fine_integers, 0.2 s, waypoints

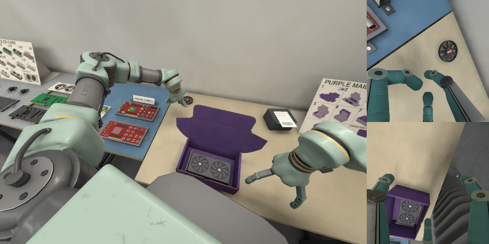R 374 -139 159, 0 0 -100, -100 0 0, 142, tips 0 -82 146, 68 40 146, -68 39 147. L 627 388 86, 40 11 -91, 89 19 41, 10, tips 0 0 147, 16 -10 109, -17 -9 108. Base. Head 31 49. Camera 94 41 640, 56 33 -76, 51 -86 0
37420,-13918,15878,22160,-22257,48,14210,0,-8194,14633,6758,3976,14640,-6784,3898,14695,62692,38822,8622,17910,22222,5010,966,0,-24,14665,1639,-979,10861,-1668,-943,10812,0,0,0,5348,8575

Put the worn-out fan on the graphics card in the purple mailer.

37430,-13924,15881,22160,-22256,33,14210,0,-8195,14630,6757,3964,14647,-6787,3909,14690,69951,39080,7198,17067,21922,5852,966,0,-34,14629,1633,-942,10925,-1665,-998,10843,-1,0,-1,5344,8575
